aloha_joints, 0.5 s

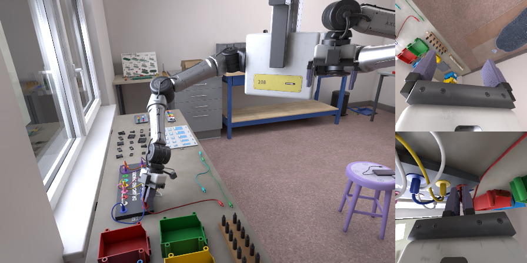R joints 71 40 -110 73 53 -39 65, 641 -328 49, 47 -6 -88, 12 99 0, 10. L joints 107 51 -83 117 109 -103 69, 431 220 482, 0 0 -100, 0 100 0, 94. Torso joints 356. Base. Camera 1225 250 634, -80 -47 -37, -49 87 -4
[1.861, 0.885, -1.444, 2.041, 1.901, -1.794, 1.205, 1.00, 1.246, 0.697, -1.917, 1.266, 0.931, -0.681, 1.140, 0.10, 0.356, 0.000, 0.000, 0.000]

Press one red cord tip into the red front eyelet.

[1.862, 0.885, -1.444, 2.040, 1.902, -1.795, 1.205, 1.00, 1.203, 0.729, -1.871, 1.325, 0.667, -0.671, 1.328, 0.00, 0.356, 0.000, 0.000, 0.000]
